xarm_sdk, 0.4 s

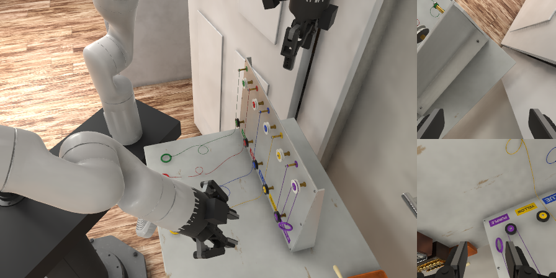R 529 144 147, 40 45 -80, -47 85 25, 42. L 471 521 286, 0 0 -100, 0 100 0, 85. Camera 668 -122 745, -37 54 -76, 83 56 0
right.set_servo_cartesian([529.2, 144.4, 146.9, 162.9, 33.3, -160.9])
right.set_gripper_position(416)
left.set_servo_cartesian([470.6, 521.0, 285.7, 180.0, 0.0, -180.0])
left.set_gripper_position(850)

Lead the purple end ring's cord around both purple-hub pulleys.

finish()
